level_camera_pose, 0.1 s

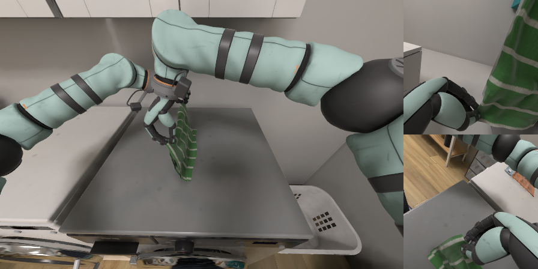R -78 235 241, 33 94 -10, -94 33 -4, 0, tips 14 36 102, 18 48 104, 3 46 104. L -69 234 443, 26 84 48, -95 31 -3, 0, tips 13 -36 103, 18 -48 104, 3 -47 104. Base. Head 0 24. Camera 467, 0 67 75, 100 0 0
R480559310533594490406533496000t500500500i500500500m500500500 L483559361526584548405531497000t500500500i500500500m500500500 B500500500 E500500

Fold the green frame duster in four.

R475562310534594491406533496000t501509496i499493497m500499499 L478562361527585546405531497000t500499500i499502499 E501500
